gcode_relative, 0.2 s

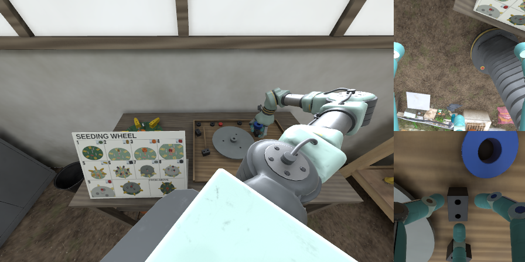R 143 -727 862, -1 0 -100, -98 -21 1, 46, tips 0 -31 147, 27 15 146, -27 16 147. L 496 189 1209, 0 0 -100, 0 -100 0, 142, tips 0 82 147, 71 -41 147, -71 -41 147. Base. Head -50 46. Camera 76 -64 1441, 45 -53 -72, -77 -64 0

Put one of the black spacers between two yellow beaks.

T1 G91 G1 X0.8 Y1.9 Z0.2 A0.2 B-0.2 C0.0 S44.7
T1 M100 (thumb) 0.0 1.7 0.0
T1 M100 (index) -1.9 -0.7 0.0
T1 M100 (middle) 1.6 -1.0 0.0
